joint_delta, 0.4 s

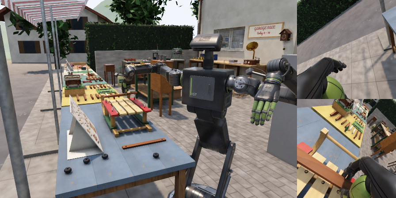R joints 79 128 -80 114 60 -99 103, 104 -671 212, -1 -1 -100, -49 -87 1, 22, tips 14 27 124, 24 64 126, 6 65 125, -10 43 56, -22 41 51. L joints 19 82 15 121 85 -90 25, 381 383 312, 0 0 -100, -100 9 0, 96, tips 15 12 123, 21 -106 124, 4 -106 125, -13 -107 122, -28 -104 102. Torso joints 453. Base. Camera 1264 529 592, -75 -61 -25, -63 78 0

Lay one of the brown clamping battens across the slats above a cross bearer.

R500494482511487505532485t503523493i498487496m500491496r500500500l501499501 L500500501500500500500500 B500500500
